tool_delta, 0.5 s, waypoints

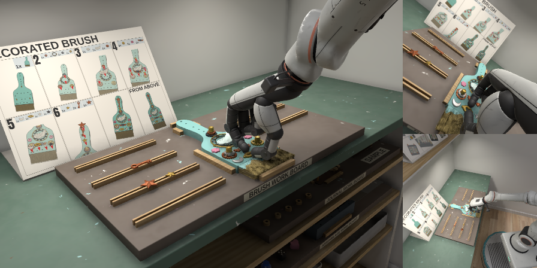R 89 366 698, -2 100 2, -63 -3 78, 2, tips 25 49 155, 26 80 157, 9 64 90, -14 60 80, -31 59 73. Base. Camera 1205, -2 41 91, 100 4 0

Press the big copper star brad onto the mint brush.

R511503480500500502510t500492500i499510500m500499508r500499505l501496505 B500500500
